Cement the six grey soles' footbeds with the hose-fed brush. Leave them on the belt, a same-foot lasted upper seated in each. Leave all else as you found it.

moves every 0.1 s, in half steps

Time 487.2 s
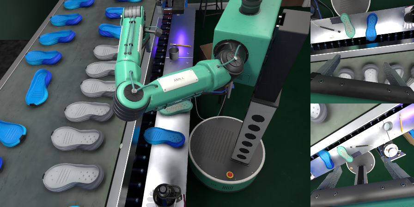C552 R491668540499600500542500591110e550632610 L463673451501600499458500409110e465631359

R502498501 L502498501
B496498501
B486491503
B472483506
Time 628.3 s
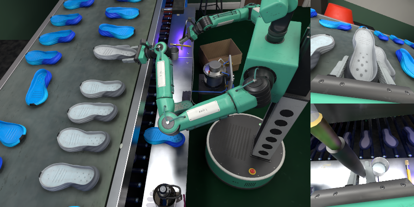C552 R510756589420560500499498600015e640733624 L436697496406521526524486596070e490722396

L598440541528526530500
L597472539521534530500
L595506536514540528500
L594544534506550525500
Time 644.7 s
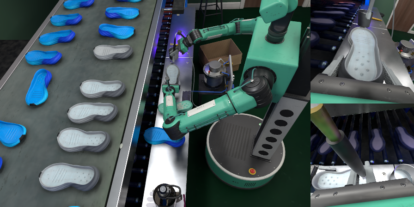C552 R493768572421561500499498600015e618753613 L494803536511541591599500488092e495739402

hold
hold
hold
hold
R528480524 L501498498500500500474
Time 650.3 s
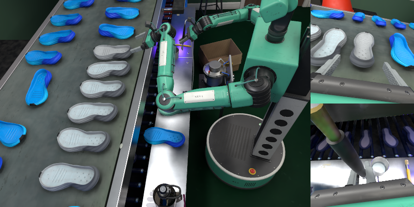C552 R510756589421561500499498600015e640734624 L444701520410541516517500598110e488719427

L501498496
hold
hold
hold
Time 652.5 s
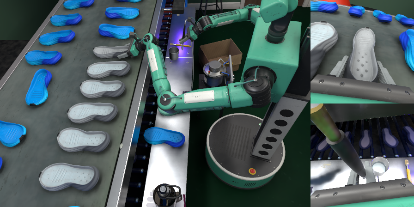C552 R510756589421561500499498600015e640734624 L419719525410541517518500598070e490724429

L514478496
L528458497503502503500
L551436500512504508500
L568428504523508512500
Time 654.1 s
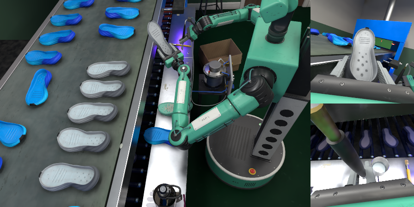C552 R510756589421561500499498600015e640734624 L488720528456484588590493543069e502747391

L575612498482548521500
L556620504478542516500
L530628510472536508500
L511634516466532501500
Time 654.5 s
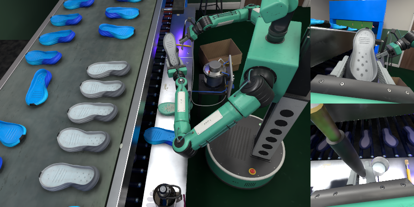C552 R510756589421561500499498600015e640734624 L498745529485497599599506515069e506749382

L495638521461526496500
L487638521458524494500
L485636520460522495500
L484630518462520494500
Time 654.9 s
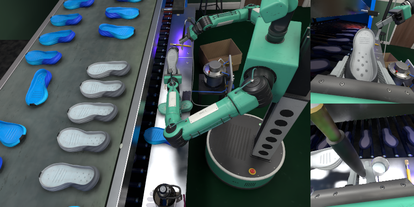C552 R510756589421561500499498600015e640734624 L496775534503526597600504496069e496735389

L489620513468516494500
L490604509476512496500
L496586505485508499500
L497570501492504499523
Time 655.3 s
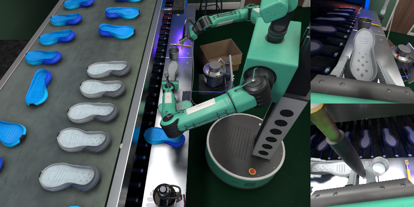C552 R510756589421561500499498600015e640734624 L494794536511539591599500488069e493733401

L501554498
L501538498
L501520498
hold
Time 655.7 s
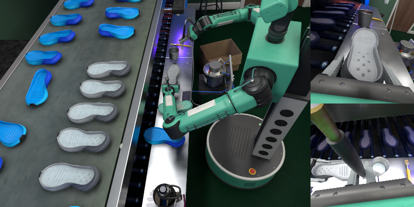C552 R510756589421561500499498600015e640734624 L494803536512541591599500487092e495739402

hold
hold
hold
hold
R482512466
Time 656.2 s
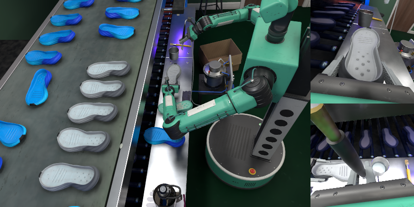C552 R510756589421561500499498600015e640734624 L494803536512541591599500487093e495739402

R460530432
R443542407
R439546397
R445550393
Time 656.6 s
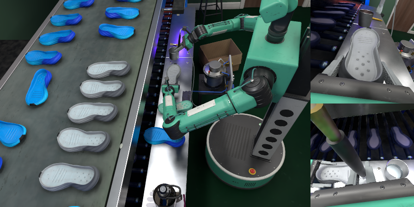C552 R501763575421561500499498600015e624750615 L494803536512541591599500487093e495739402

R453556396
R466556406
R477552423500498500500e458546450
R487542445e475530466
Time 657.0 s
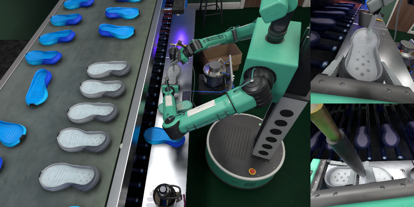C552 R491776553421561500499498600015e611764603 L494803536512541591599500487093e495739402

R495532465e487520477
R500518481
hold
hold
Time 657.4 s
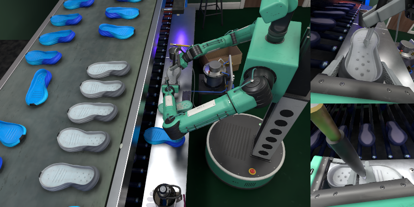C552 R490780549420561500499497600015e610767600 L494803536512541591599500487093e495739402

hold
hold
hold
hold
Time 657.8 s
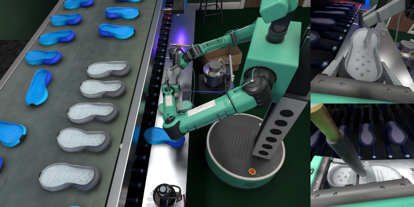C552 R490780548421561500498498600015e610766600 L494803536512541591599500487093e495739402

R511506556499500502500
R522508611499500504500
R544506633
R559500608502500501500
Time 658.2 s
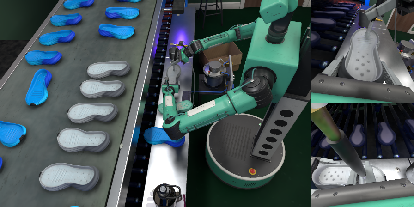C552 R494781565419559499498499600015e621760608 L494803536512541591599500487093e495739402

R554498552e562460536
R540502492e525492506
R517504419e478536472
R492504367e436570439
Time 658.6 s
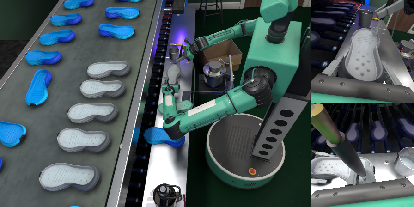C552 R502781566419559500498498600015e628758610 L494802536512541591599500487093e495739402

R453496351e396580414
R431494354e377568406
R454494354e398556407
R490494360e431548411
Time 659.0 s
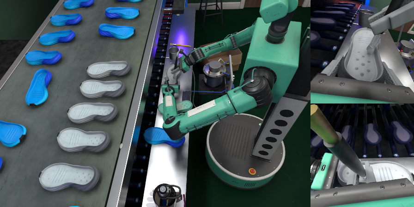C552 R492779536419559501499497600015e607772592 L494803536512540591599500487095e495739402

R487496394e444534427 L502496501500500500496
R458498437e443512449
R440500497e455492483
R446504547e482480517
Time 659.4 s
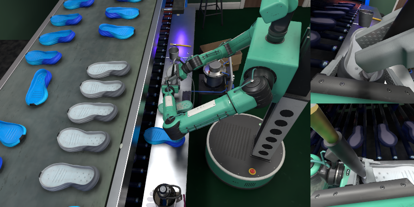C552 R487778522420560500499498600015e596775582 L494803536512540591599500487096e495740402

R483506602e531472559
R518510641e569462589
R517514662e574450594
R501514667e561444584
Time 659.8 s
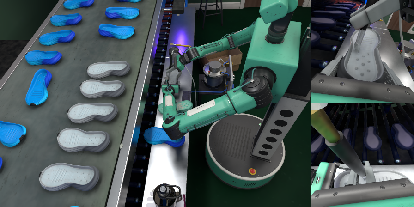C552 R484780547419558499498500600015e606768596 L494803536511541591599500488097e495739403

R523512658e573440577
R562506637e597440575
R592500584e603452558
R598496522e586472533
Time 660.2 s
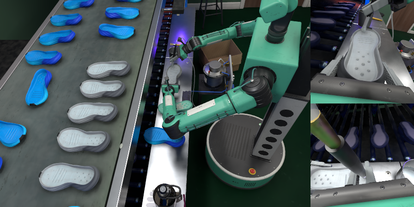C552 R494780573418558499498499600015e624757611 L494802536512541590599500487097e495739403

R572504455e541508497
R534508406e491542465
R482502372e432568437
R444494359e391574417
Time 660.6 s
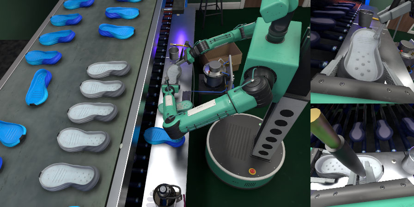C552 R501781558419559501499497600015e624763606 L494802536512541591599500488097e495739402

R430494350e376568404
R439494355e390554400
R483496380e436540421
R517498411e475530447
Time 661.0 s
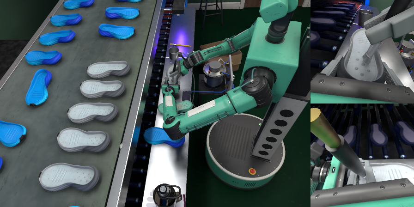C552 R490779530419559501499497600015e603775587 L494803536512540591599500487097e495740402

R499498441e473518461
R456500466e452502467
R437502511e458486492
R452504556e490478524
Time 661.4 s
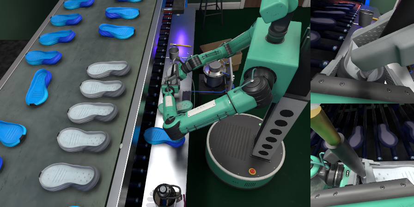C552 R485778523420560500498498600015e596776581 L493803536512540591599499487097e495740402

R492508607e538472563
R525510646e577462591
R519514664e576450595
R500514664e557444582
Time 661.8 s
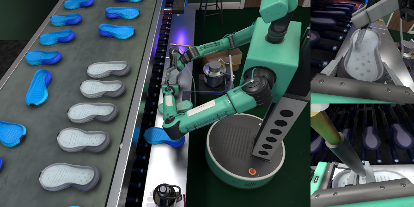C552 R485779544419559499498499600015e607768597 L494803536511541591599500488097e495739402

R523510651e568444575 L501498498
R559506627e591446568
R557502576e568462544
R527500532
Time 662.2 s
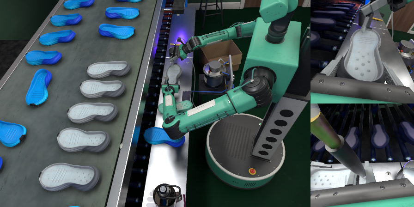C552 R491781572419558498498500600015e622758610 L494802536512541591599500487097e495739403

hold
hold
R521502501
R533502490
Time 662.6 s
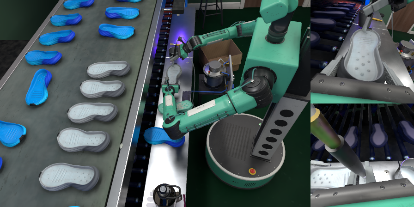C552 R493780573419558499498499600015e623758610 L494802536512540591599500487097e495739402

R517504444
R488506397
R469500359
R471494341e413562414
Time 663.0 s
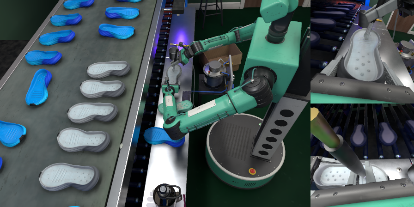C552 R492780556419559501499497600015e615766601 L494803536512540591599500487097e496740402

R500494337e432558414
R525496350e456552418
R510496381e455540426
R471498416e442520440
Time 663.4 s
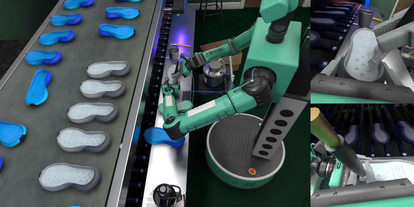C552 R493779529419558501499497600015e603777585 L494803536512540591599500487097e495740402

R441500474e445498469
R439502526e468484502
R477506575e516478541
R516508609e556474572
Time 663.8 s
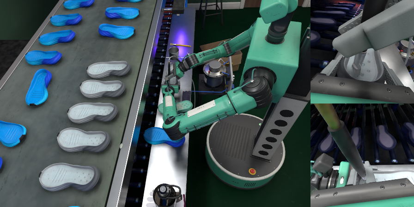C552 R482779528420559499498499600015e597775584 L494803536512540591599499487097e495739402

R517512639e566462585
R498514657e556450584
R505514668e564442585
R535512661e583440580
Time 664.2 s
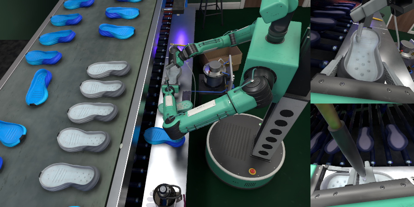C552 R484780557419559498498500600015e610765601 L494803536512541591599500488097e495739402

R573504622e599446569
R598496567e601454551
R589500498e573484520
R561506443e529518489
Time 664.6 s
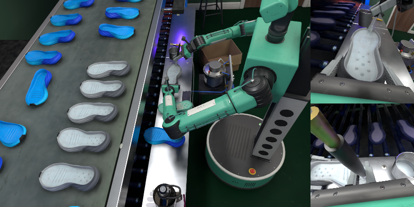C552 R500780572419558499498499600015e629757611 L494803536512541590599500487097e495739402

R508506393e465554453
R466500362e413574425
R442494346e386574405
R445494344e388564399
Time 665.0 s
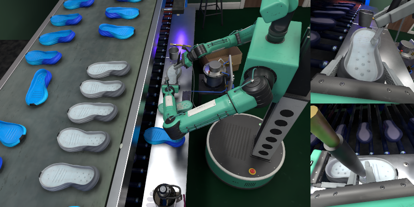C552 R496780547419559501499497600015e615770598 L494803536512540591599500488097e495740402

R472494356e415552406
R497496377e446542421
R486498423e457522446
R462500475e462500475
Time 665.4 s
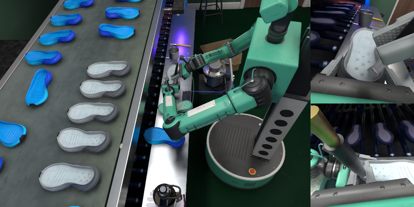C552 R491779523419559501499497600015e601778581 L494803536512540591599500487097e495740402

R463504540e491482520
R485508596e531472559
R519510637e572462587
R544512658e595452599
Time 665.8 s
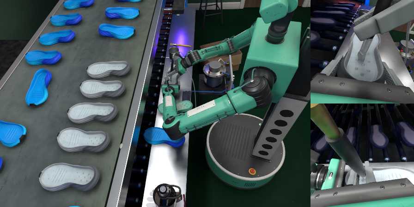C552 R487779538419559499498500600015e605773590 L494803536512540591599500487097e495739402

R550514665e602438599
R542512659e591432587
R529508615e561448556
R516494565e530468531
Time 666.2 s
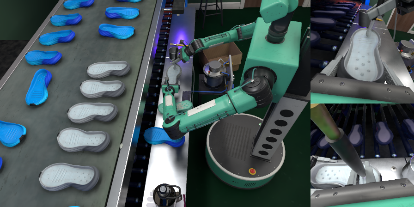C552 R495781567419559498498500600015e623761607 L494803536512541590599500487097e495739402

R506446534e499466527
R501404523e484456530
R503418511e484466522
R503466503e493488508
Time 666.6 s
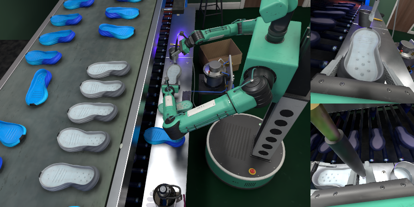C552 R495768572419559500498498600015e622754613 L494803536512541591599500487097e495739402

R502494501e497500501
Re498500499
hold
hold
